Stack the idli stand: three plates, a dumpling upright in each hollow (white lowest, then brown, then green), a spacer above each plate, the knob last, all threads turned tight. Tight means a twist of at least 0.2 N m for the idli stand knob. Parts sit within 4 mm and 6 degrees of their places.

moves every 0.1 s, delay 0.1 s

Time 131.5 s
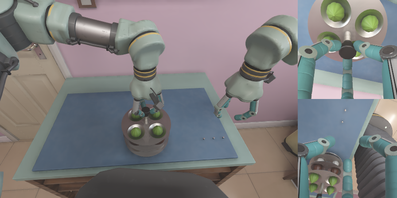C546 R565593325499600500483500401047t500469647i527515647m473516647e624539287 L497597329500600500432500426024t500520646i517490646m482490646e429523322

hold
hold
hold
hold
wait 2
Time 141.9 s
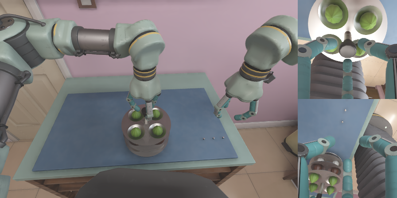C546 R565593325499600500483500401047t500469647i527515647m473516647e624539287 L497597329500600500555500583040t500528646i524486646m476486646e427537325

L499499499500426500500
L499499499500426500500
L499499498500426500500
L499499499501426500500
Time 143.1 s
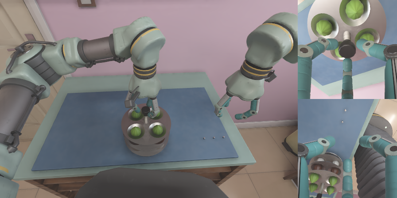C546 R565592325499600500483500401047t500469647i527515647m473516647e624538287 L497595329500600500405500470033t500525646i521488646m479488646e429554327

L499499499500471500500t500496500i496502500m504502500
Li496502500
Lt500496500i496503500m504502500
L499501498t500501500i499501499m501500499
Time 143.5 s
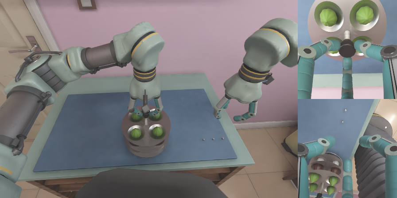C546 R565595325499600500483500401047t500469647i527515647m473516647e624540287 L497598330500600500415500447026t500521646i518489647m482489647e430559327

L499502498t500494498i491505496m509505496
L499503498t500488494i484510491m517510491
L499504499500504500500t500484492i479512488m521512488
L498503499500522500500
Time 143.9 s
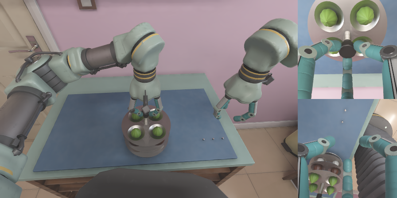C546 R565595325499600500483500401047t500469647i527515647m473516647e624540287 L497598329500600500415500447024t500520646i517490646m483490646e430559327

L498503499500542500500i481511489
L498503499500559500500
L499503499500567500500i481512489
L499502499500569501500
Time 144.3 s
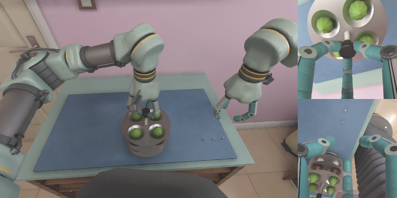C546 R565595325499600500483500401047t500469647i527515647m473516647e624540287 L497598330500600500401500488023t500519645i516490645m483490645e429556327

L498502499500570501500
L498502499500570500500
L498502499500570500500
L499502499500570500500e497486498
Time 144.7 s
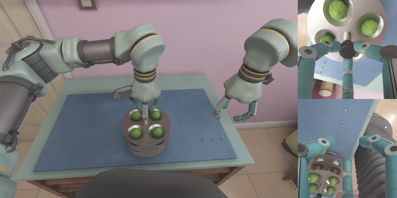C546 R565595325499600500483500401047t500469647i527515647m473516647e624540288 L497598330500600500426500567023t500520645i516489645m482491645e427548327

L499502499500570500500
L499502499500570500500i484514490m522509489
L499502499500567500500
L500502499500550500500i486515490m523507489
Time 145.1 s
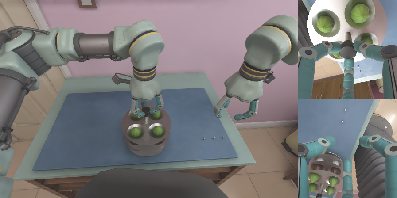C546 R565593325499600500483500401047t500469647i527515647m473516647e624539287 L497597330500600501492500600023t500520645i514488645m481493646e427541326

L500502499
Li487516490m524505488
hold
Li487517490m525504488
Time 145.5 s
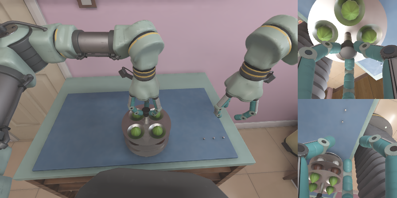C546 R565593325499600500483500401047t500469647i527515647m473516647e624539287 L497597330500600500516499599023t500520645i514488645m481494645e427540325

hold
L499502499500513501500t499483492i485519488m526504487
L499502499500533501500t499483492i484520488m527504487
L499502499500552500500t499483492i485521488
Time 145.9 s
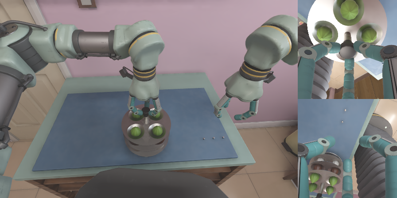C546 R565593325499600500483500401047t500469647i527515647m473516647e624539287 L497597330500600500527500596023t500520645i514487645m481495645e427539325

L499502499500563500500m527502487
L499502499500556500500i486524487m528500487
L498502499500538500500
Lt499483492i489530487m527494489
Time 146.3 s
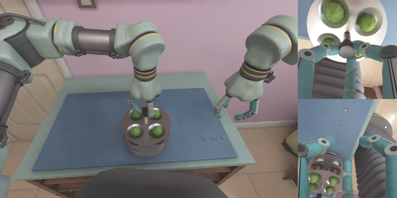C546 R564593325499600500483500401047t500469647i527515647m473516647e624539288 L497597329500600500576500565022t500519645i512483645m483500644e427535325

Lt499483491i490532486m526491489
Lt499483491m526490489
hold
L497501501500501500500t499486494i490524491m520495493
L497499501500496500500t500495498i496506498m506500498
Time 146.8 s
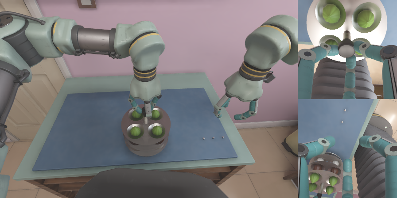C546 R564593325499600500483500401047t500469647i527515647m473516647e623539288 L497597329500600500579500561022t500520645i512483645m484498644e427535325

L497497501500491500500t500501500i501500500m499500500
L497497501500491500500t500502500i502499500m499499500
L497495500500494500500t500503500i504499500m499498500
L496487499t500503499i505499500m498498499
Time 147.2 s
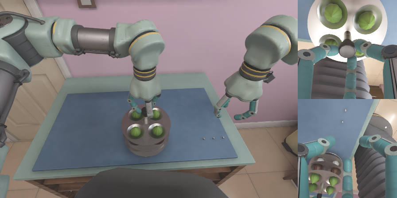C546 R564593325499600500483500401047t500469647i527515647m473516647e624539287 L497596329500600500574500567028t500523646i513482645m479498645e427535324

L492477499t500509500i510499501m492491500
L478468500t500507500i511501501m492487501
L461465501t500505501i509502501m495489502
L444469502i505502501
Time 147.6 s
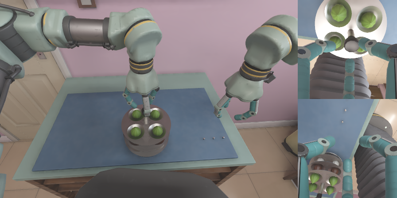C546 R564593325499600500483500401047t500469647i527515647m473516647e624539287 L492588330500600500573500568044t500530646i524482646m473487646e422529322

L433476503i503502501
L428484504
L427489504
L428492503
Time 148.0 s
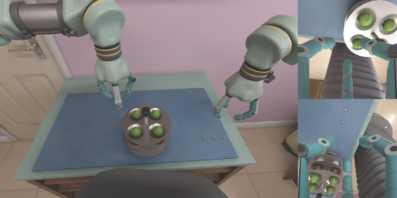C546 R565593325499600500483500401047t500469647i527515647m473516647e624539287 L470582331500600500573500568046t500531646i527484647m472485646e402526312

L431494503
L443495502
L456496501
L474497500
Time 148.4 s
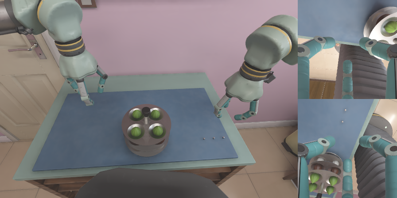C546 R565593325500600500483500401047t500469647i527515647m473516647e624539287 L451581332500600500574500568046t500531646i527484647m472485646e387527302

hold
hold
hold
hold
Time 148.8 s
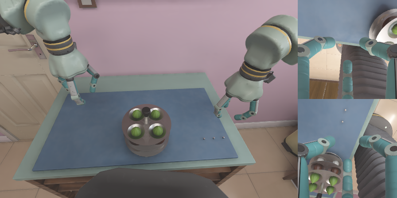C546 R565593325500600500483500401047t500469647i527515647m473516647e624539287 L447580333500600500573500568046t500531646i527484647m472485646e385527300

hold
hold
hold
L501500499
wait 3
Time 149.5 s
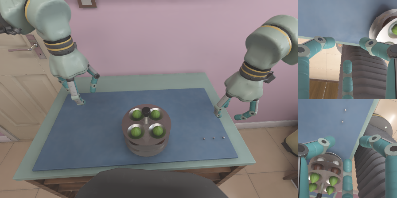C546 R565593325500600500483500401047t500469647i527515647m473516647e624539287 L447581333500600500573500568046t500531646i527484647m472485646e385527300

hold
L509501500500501500500
L520503503500503500500
L537507506499505501500
L550510509499507502500
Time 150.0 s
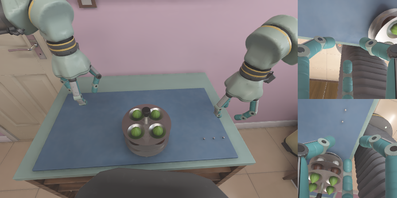C546 R565593325500600500483500401047t500469647i527515647m473516647e624539287 L451581333500600500575500567046t500531646i527484647m472485646e389527304

L561513511499508502500
L565514512499509502500
L566517511499509502500
L562521511499509501500
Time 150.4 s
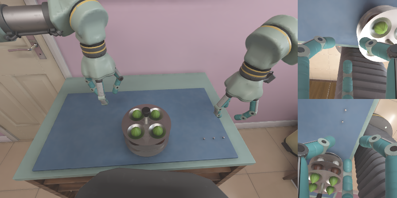C546 R565593325500600500483500401047t500469647i527515647m473516647e624539287 L467585337497600498579503561046t500531646i527484647m472485646e402527313

L548535508499507501500
L531547505
L515553502500502500500
L505548500
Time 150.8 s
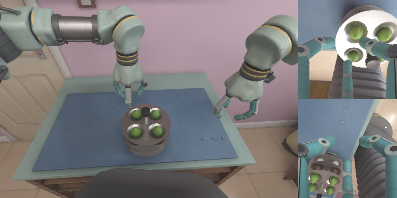C546 R565593325499600500483500401047t500469647i527515647m473516647e624539287 L484598340495600497584506554046t500531646i527484647m472485646e420535323

L500535499
L499523498
L499513498
L499507498
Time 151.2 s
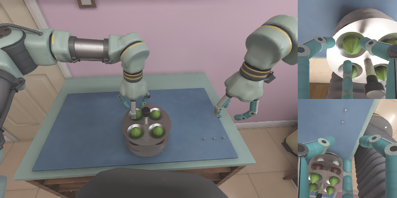C546 R565593325499600500483500401047t500469647i527515647m473516647e624539287 L486609340495600497585505553046t500531646i527484647m472485646e421541324

L497504497
L496501496
hold
hold
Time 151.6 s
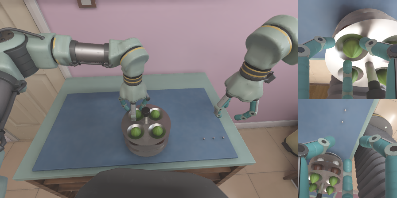C546 R565593325499600500483500401047t500469647i527515647m473516647e624539287 L485611339495600497585505553046t500531646i527484647m472485646e420542324

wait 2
L499499499
L499498498
L498493498
L499486498
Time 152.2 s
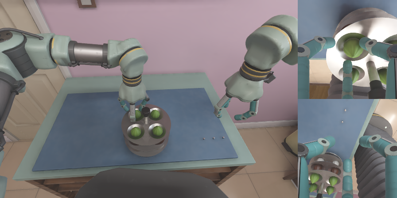C546 R565593325499600500483500401047t500469647i527515647m473516647e624539287 L485611339495600497585505553046t500531646i527484647m472485646e420542324

L499472499
L499460499
L494448498
L486444498e488469489
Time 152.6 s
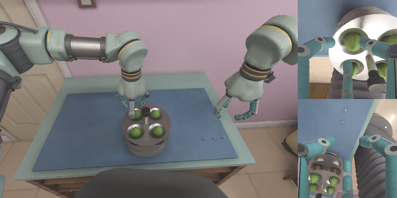C546 R565593325499600500483500401047t500469647i527515647m473516647e624539287 L485604339496600497585505553046t500531646i527484647m472485646e419538323

L469451496500500499500
L453463496501500498500
L441475495501500498500
L436480495501500498500
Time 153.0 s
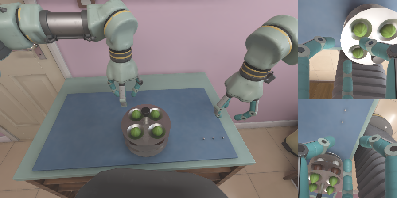C546 R565593325499600500483500401047t500469647i527515647m473516647e624539287 L475588339497600498585504553046t500531646i527484647m472485646e407528316

L436483495501500498500
L441485495501500498500
L452488495
L464491496501500499500
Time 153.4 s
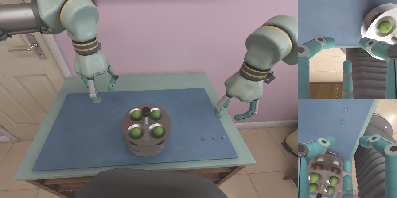C546 R565593325499600500483500401047t500469647i527515647m473516647e624539287 L455582337500600500585501553046t500531646i527484647m472485646e391527305

L479494497
hold
L497498499
hold
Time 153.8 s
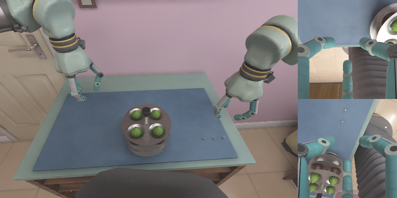C546 R565593325500600500483500401047t500469647i527515647m473516647e624539287 L448581337500600500585500553046t500531646i527484647m472485646e387527301

hold
hold
hold
hold
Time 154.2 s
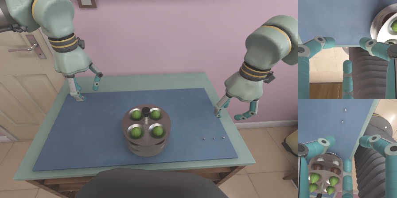C546 R565593325500600500483500401047t500469647i527515647m473516647e624539287 L448581337500600500585500553046t500531646i527484647m472485646e387527301

hold
hold
hold
hold
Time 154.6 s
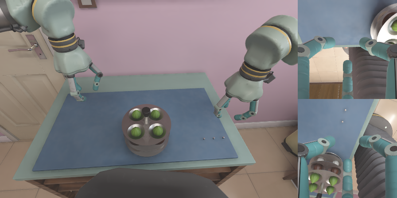C546 R565593325500600500483500401047t500469647i527515647m473516647e624539287 L448581337500600500585500553046t500531646i527484647m472485646e387527301

done
